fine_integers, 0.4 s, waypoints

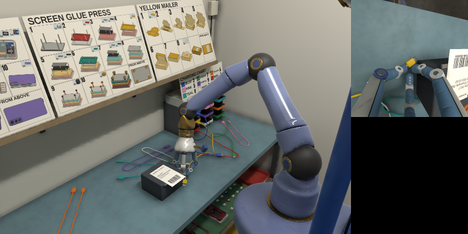R 463 70 34, -21 31 -93, 49 86 18, 11, tips 0 -14 146, 12 7 146, -12 7 146. Base. Camera -129 804 759, 59 -67 -45, -75 -66 0
46307,7008,3370,-6812,-27528,-3714,1146,0,-1377,14625,1167,672,14630,-1211,691,14603,0,0,0

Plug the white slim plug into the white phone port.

45679,7112,1658,-6981,-27494,-3740,1176,0,-1393,14632,1186,672,14618,-1222,692,14594,2,-1,1
